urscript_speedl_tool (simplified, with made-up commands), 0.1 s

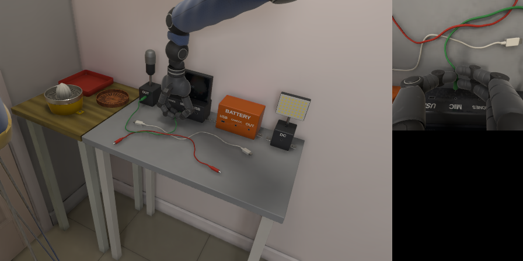R -35 578 924, 1 100 2, -90 0 44, 0, tips 0 -13 159, 15 5 160, -15 10 160. Base. Camera 1415, 5 57 82, 100 -8 0

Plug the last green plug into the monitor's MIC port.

speedl(in_tool([-0.024, 0.003, -0.004, 0.00, -0.04, -0.08]), a=5)
rq_move(255)
set_thumb([0.000, 0.000, 0.000])
set_index([0.000, 0.000, 0.000])
set_middle([0.000, 0.000, 0.000])
set_base([0.000, 0.000, 0.00])
